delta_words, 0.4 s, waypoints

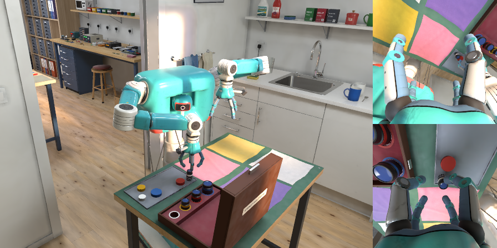R 40 738 1192, -1 100 0, -5 0 100, 50, tips 0 -32 124, 32 0 123, 0 32 123, -32 0 123. L 191 528 1341, 0 100 0, 51 0 -86, 126, tips 0 73 123, 73 0 123, 0 -73 123, -73 0 123. Base. Camera 847, 1 41 91, 100 -2 0

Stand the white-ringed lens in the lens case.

R left 5 down 52 away 30 tipaway 0 open 1i500500500m500500500r500500500 L right 0 B500500500
